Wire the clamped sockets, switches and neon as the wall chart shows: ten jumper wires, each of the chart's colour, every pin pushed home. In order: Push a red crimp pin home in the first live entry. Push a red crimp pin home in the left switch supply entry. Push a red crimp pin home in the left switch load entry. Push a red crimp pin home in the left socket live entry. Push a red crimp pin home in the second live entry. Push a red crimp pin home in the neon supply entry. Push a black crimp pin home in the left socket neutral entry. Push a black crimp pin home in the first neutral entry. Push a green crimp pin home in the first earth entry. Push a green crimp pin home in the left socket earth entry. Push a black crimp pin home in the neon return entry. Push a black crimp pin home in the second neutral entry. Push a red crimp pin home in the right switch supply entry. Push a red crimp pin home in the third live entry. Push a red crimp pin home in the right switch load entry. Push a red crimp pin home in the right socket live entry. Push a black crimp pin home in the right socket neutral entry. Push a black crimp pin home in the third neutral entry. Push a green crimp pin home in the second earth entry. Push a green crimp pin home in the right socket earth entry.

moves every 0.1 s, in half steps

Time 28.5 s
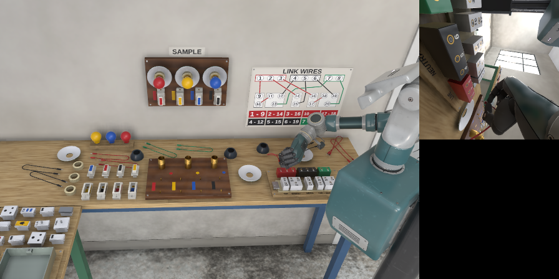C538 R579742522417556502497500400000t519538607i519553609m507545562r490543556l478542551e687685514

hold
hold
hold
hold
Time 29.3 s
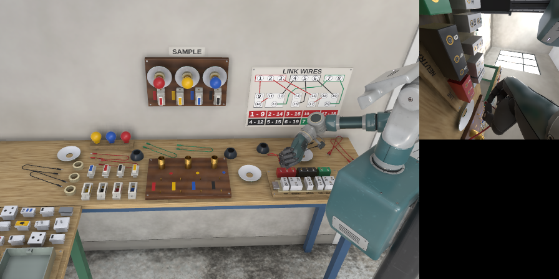C538 R579742522417556502497500400000t519538607i519553609m507545562r490543556l478542551e687684514

R527434524501500479500
R540426534501500470500
R550414546501502462500
R554408551501502456500
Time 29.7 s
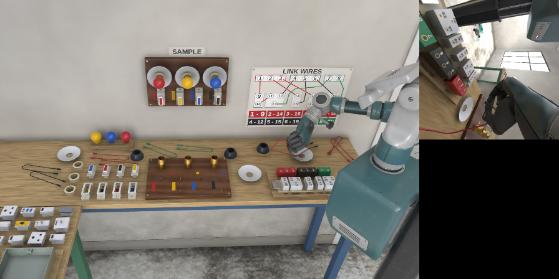C538 R588726530430572503497501400000t519538607i519553609m507545562r490543556l478542551e689677514

R553400549501502450500
R546394545500502446500e462454527
R533386532498502445500
R521384524498502445500
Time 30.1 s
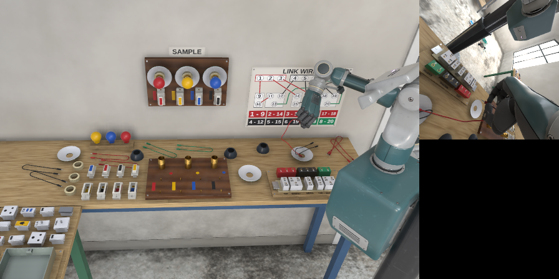C538 R599705540461592504496503400000t519538607i519553609m507545562r490543556l478542551e682668519

R511402511500500455500
R503422503500500466500
R501436499500500472500e452460514
R497436500500500475500e462430507
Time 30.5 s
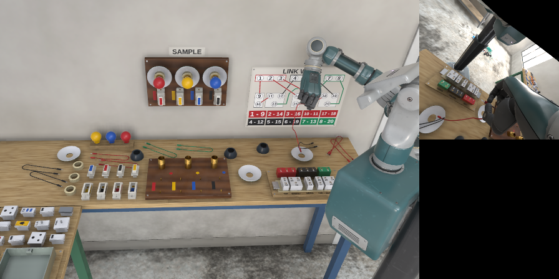C538 R602688542487599503497503400000t519538607i519553609m507545562r490543556l478542551e670660524

R480428506498500479500e449400503
R460430509498502487500e442394496
R439482516500502500500e442440499
R434546519502500516500e459500507
